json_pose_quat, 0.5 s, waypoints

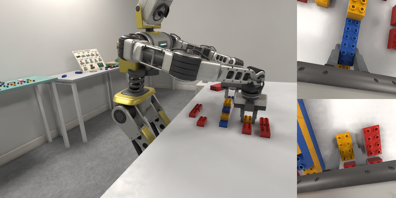R 518 -77 18, 1 26 -97, 100 -5 0, 31. L 438 82 39, -3 -54 -84, -100 6 0, 31. Base. Camera 476 -887 373, -45 84 -31, 89 45 -7
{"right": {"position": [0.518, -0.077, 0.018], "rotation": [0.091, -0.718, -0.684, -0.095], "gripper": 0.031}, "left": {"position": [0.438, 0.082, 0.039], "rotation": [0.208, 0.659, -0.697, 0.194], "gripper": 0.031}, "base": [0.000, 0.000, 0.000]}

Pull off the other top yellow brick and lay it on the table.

{"right": {"position": [0.518, -0.077, 0.026], "rotation": [0.092, -0.718, -0.683, -0.096], "gripper": 0.054}, "left": {"position": [0.437, 0.071, 0.039], "rotation": [0.208, 0.658, -0.697, 0.196], "gripper": 0.054}}
